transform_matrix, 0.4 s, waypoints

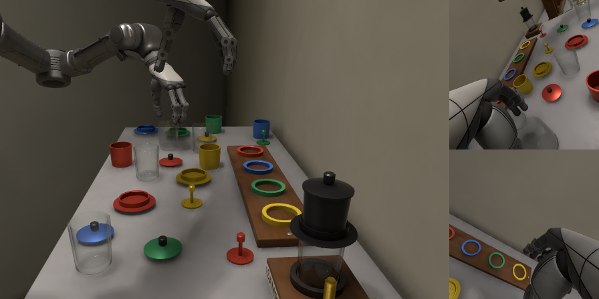R 614 102 272, 0 0 -100, 100 0 0, 104, tips 9 -10 133, 25 112 135, 7 113 135, -11 113 131. L 495 429 96, 0 0 -100, -77 64 0, 71, tips 11 -7 134, 26 -94 135, 7 -94 135, -11 -44 71. Camera 704 -569 344, -4 95 -32, 100 5 2
right matrix: 0.000 1.000 -0.002 0.614 1.000 0.000 -0.002 0.102 -0.002 -0.002 -1.000 0.272; gripper: 0.104; thumb: 0.009 -0.010 0.133; index: 0.025 0.112 0.135; middle: 0.007 0.113 0.135; ring: -0.011 0.113 0.131
left matrix: -0.641 -0.768 -0.002 0.495 -0.768 0.641 0.000 0.429 0.001 0.002 -1.000 0.096; gripper: 0.071; thumb: 0.011 -0.007 0.134; index: 0.026 -0.094 0.135; middle: 0.007 -0.094 0.135; ring: -0.011 -0.044 0.071

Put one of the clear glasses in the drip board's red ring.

right matrix: 0.001 1.000 -0.002 0.614 1.000 -0.001 -0.001 0.102 -0.001 -0.002 -1.000 0.271
left matrix: -0.640 -0.769 -0.002 0.497 -0.769 0.640 0.000 0.430 0.001 0.002 -1.000 0.067; gripper: 0.058; thumb: 0.013 -0.013 0.134; index: 0.026 -0.086 0.135; middle: 0.007 -0.086 0.135; ring: -0.011 -0.043 0.071
